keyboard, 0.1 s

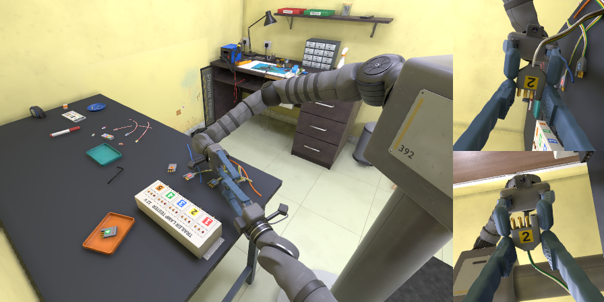R 23 515 521, 47 0 -88, 0 100 0, 31. L 2 515 488, -47 0 88, 0 100 0, 32. Camera 629, 0 60 80, 100 1 0

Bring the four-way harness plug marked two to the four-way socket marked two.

R> x10 L> z14
